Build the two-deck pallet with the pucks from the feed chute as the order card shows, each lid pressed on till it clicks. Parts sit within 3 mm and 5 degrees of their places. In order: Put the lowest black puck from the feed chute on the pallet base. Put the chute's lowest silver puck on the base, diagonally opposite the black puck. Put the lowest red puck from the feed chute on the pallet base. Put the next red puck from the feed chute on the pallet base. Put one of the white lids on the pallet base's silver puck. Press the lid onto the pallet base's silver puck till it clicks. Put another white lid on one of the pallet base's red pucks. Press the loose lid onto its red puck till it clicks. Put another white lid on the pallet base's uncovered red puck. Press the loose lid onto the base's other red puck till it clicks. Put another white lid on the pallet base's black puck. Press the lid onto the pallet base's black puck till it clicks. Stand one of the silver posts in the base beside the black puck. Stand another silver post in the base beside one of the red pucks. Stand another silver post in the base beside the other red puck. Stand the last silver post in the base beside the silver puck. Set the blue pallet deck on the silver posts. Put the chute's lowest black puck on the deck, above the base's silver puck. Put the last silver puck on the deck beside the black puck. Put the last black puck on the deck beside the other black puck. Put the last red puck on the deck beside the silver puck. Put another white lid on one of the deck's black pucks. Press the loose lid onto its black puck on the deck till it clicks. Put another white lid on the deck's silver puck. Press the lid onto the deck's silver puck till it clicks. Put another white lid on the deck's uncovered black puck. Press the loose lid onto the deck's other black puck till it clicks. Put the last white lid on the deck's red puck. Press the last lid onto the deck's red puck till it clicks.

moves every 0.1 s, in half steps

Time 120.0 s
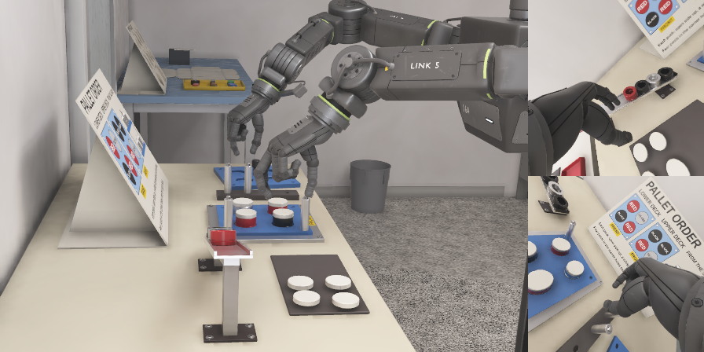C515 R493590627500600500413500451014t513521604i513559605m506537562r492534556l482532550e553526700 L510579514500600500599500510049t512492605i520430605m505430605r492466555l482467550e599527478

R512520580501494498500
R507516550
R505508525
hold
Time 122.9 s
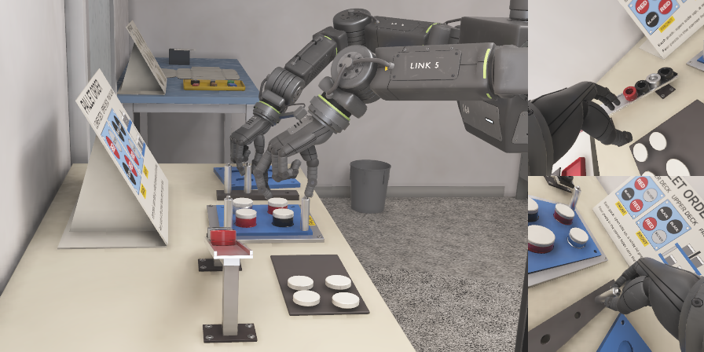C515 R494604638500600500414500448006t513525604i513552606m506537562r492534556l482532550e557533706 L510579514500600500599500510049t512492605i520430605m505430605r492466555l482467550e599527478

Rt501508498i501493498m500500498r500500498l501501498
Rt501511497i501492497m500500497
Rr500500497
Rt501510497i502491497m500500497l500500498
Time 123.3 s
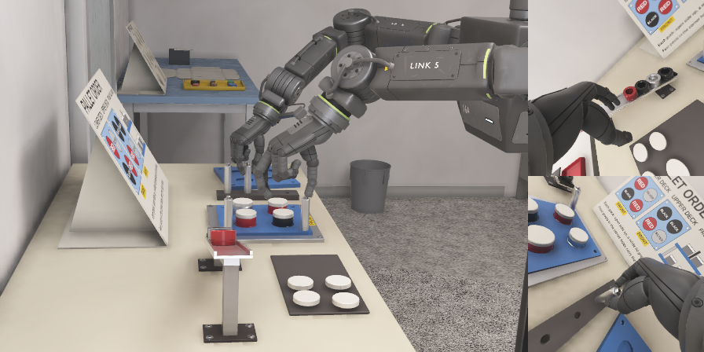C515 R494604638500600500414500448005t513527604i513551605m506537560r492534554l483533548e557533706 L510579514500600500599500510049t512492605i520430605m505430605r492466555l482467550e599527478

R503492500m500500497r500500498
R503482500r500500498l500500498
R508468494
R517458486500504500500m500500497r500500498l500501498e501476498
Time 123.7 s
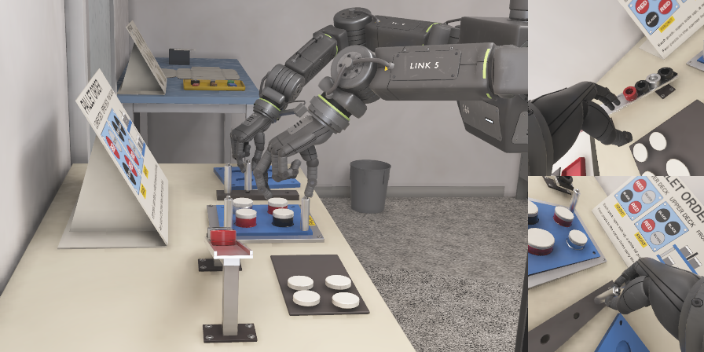C515 R494602637500600500414500448004t513527604i514551605m506537557r492534551l482533546e557532706 L510579514500600500599500510049t512492605i520430605m505430605r492466555l482467550e599527478

R539460462500508500500
R561466442500512500500r500500498l500501498
R581480419500516500500m500500498r500500498
R590494411500518500500
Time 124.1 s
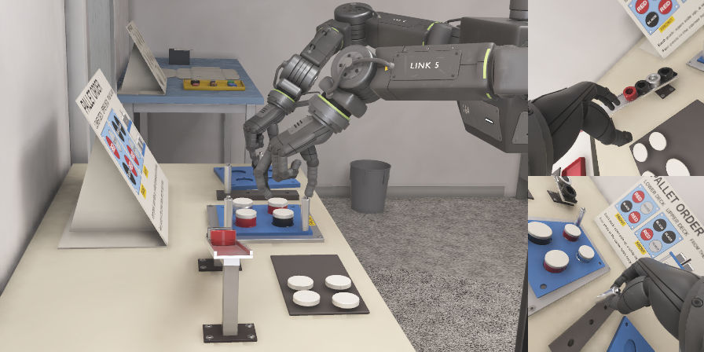C515 R503596629500600500411500454004t513527604i514551605m506537554r492534549l482534544e556529704 L510579514500600500599500510049t512492605i520430605m505430605r492466555l482467550e599527478

R586508413500518500500
R576516425499514502500r499501499l500501499
R556518445500510500500e467512455
R537514465498506499500e479506469
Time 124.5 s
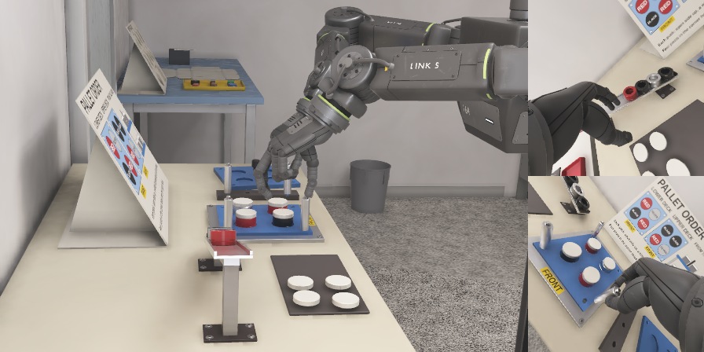C515 R516598615500600500407500462004t513527604i514551605m506537553r492535548l482535543e550532696 L510579513500600500599500510049t512492605i520430605m505430605r492466555l482467550e599527478

R520506483
Rr500501499
R504500501
hold
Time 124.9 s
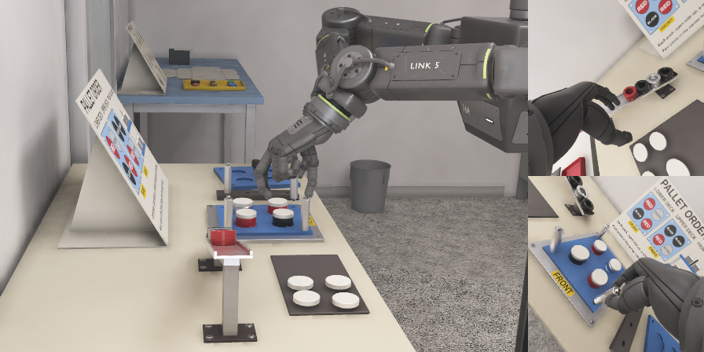C515 R518599613500600500407500463004t513527604i514551605m506537553r491536547l482536543e548532694 L510579514500600500599500510049t512492605i520430605m505430605r492466555l482467550e599527478

hold
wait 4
R500504503
R499508504
R499516504
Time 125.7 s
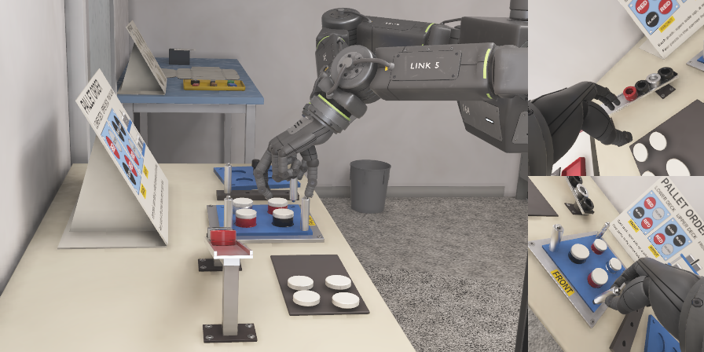C515 R518600613500600500407500463004t513527604i514551605m506537553r491536547l482536543e548532694 L510579514500600500599500510049t512492605i520430605m505430605r492466555l482467550e599527478

R500518503
R502516501
R502510501
hold
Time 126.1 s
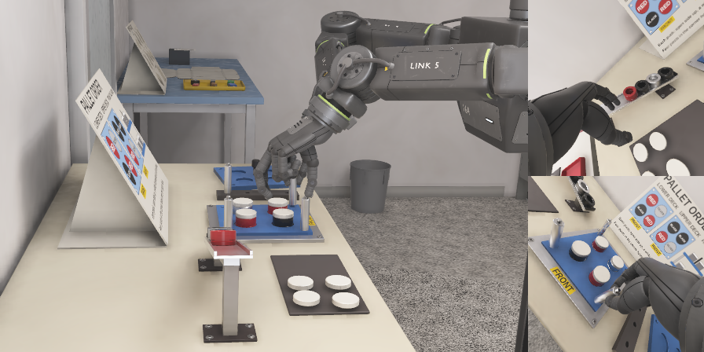C515 R518603613500600500407500463004t513527604i514551605m506537553r491536547l482536543e548534694 L510579514500600500599500510049t512492605i520430605m505430605r492466555l482467550e599527478

hold
hold
R502502501
R502506501t501507498i500493498
Rt500502499i500498499
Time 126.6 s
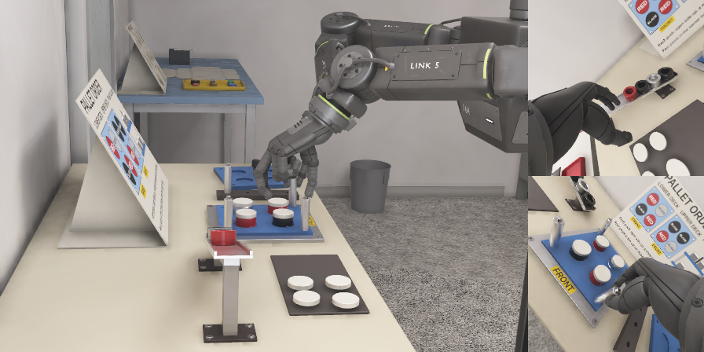C515 R518604613500600500407500463005t513527604i513551605m506537553r491536547l482536543e548535694 L510579514500600500599500510049t512492605i520430605m505430605r492466555l482467550e599527478

R502500501t500499500i500501500
Rt500499500i501501500
Rt500498500i500502500
Rt500498500i500502500
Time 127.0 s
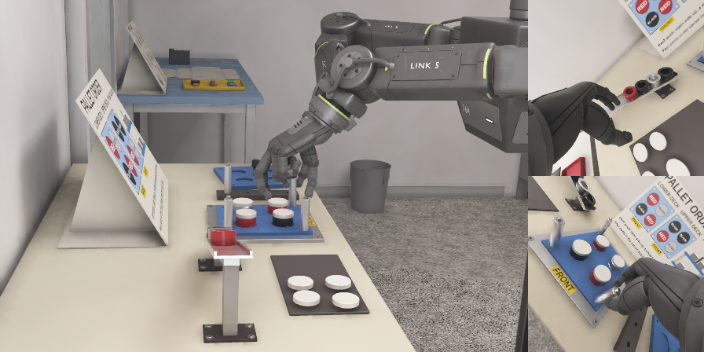C515 R518604613500600500407500463008t513525604i514553605m506537553r491536547l482536543e548535694 L510579514500600500599500510049t512492605i520430605m505430605r492466555l482467550e599527478

Rt500496500i500504500
Ri500504500m500499503r500500501l500499502
Ri499504500m500500505r500499503l500499503
Rt500498500m500499506r500498506l500499503
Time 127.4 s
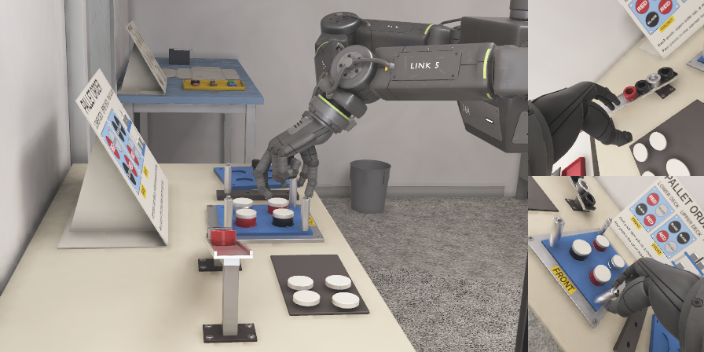C515 R518604613500600500407500463013t513522604i513558605m506537557r492535549l481535545e548535694 L510579514500600500599500510049t512492605i520430605m505430605r492466555l482467550e599527478

R503498503m499500505l501498505
R503486503m499500504r500500503
R502472501m500500502r500500502l500500502
R502448501m500500502r500500502l500500502
